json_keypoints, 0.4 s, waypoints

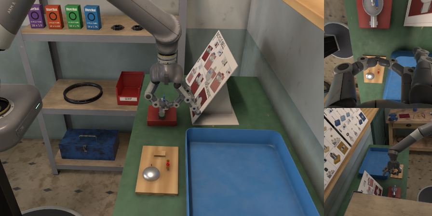R 597 156 963, 0 0 -100, 100 -3 0, 1, tips 0 -14 158, 30 101 173, 0 11 160, -30 111 168. Camera 590 -734 1517, -1 85 -53, 100 1 0
{"arm": {"points": [598.0, 156.1, 1083.3, 586.8, 155.9, 963.4, 608.1, 155.2, 963.3], "thumb": [0.0, -13.7, 158.3], "index": [30.3, 101.0, 173.1], "middle": [0.0, 10.9, 160.2], "ring": [-30.3, 110.8, 168.4]}}

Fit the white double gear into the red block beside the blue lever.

{"arm": {"points": [593.8, 250.7, 1077.5, 585.7, 244.8, 957.5, 602.2, 256.1, 957.5], "thumb": [0.0, -11.3, 156.5], "index": [30.3, 100.9, 173.1], "middle": [0.0, 5.1, 157.4], "ring": [-30.3, 111.3, 168.3]}}
